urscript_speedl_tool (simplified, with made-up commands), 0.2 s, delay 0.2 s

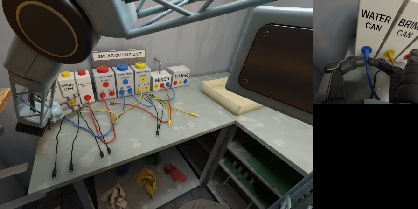R -511 489 638, -34 37 87, 89 -16 42, 2, tips 0 -11 158, 30 121 161, 0 14 160, -30 123 159. Camera 1332, 4 56 83, 100 -7 0

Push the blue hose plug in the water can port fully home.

speedl(in_tool([0.017, -0.006, 0.015, 0.00, 0.00, 0.00]), a=5)
rq_move(255)
set_thumb([0.000, 0.005, -0.005])
set_index([0.000, -0.005, 0.004])
set_middle([0.000, -0.011, -0.006])
set_ring([0.000, 0.004, -0.006])
